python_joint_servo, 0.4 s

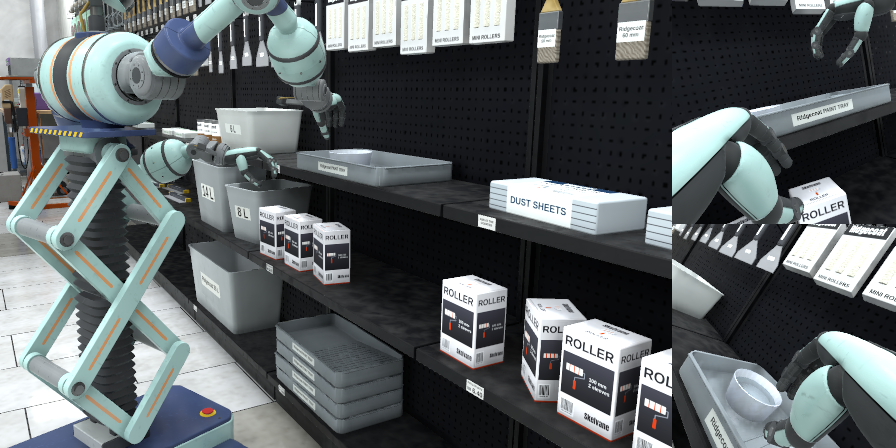R joints -1 123 -28 128 105 23 0, 492 -358 905, 51 24 -82, 76 31 57, 34, tips 15 22 125, 21 71 125, 4 71 126, -13 71 122. L joints 28 16 -58 114 15 -41 44, 450 -152 757, 15 -65 -75, -73 44 -53, 34, tips 15 -22 124, 21 -71 126, 4 -71 125, -12 -72 121. Torso joints 366. Camera -800 -1493 1008, 74 64 -21, 65 -76 0
right.servo_j([-0.015, 2.144, -0.485, 2.228, 1.839, 0.401, 0.001])
right.gripper.move(0.034)
right.move_thumb(0.015, 0.022, 0.125)
right.move_index(0.021, 0.071, 0.125)
right.move_middle(0.004, 0.071, 0.126)
right.move_ring(-0.013, 0.071, 0.122)
left.servo_j([0.497, 0.287, -1.010, 1.998, 0.255, -0.719, 0.773])
left.gripper.move(0.034)
left.move_thumb(0.015, -0.022, 0.124)
left.move_index(0.021, -0.071, 0.126)
left.move_middle(0.004, -0.071, 0.125)
left.move_ring(-0.012, -0.072, 0.121)
torso.move(0.366)

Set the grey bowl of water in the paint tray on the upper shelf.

right.servo_j([-0.003, 2.150, -0.500, 2.231, 1.821, 0.399, 0.019])
right.move_ring(-0.012, 0.071, 0.122)
left.servo_j([0.497, 0.286, -1.010, 1.999, 0.253, -0.719, 0.773])
left.move_thumb(0.015, -0.021, 0.124)
left.move_middle(0.005, -0.071, 0.126)
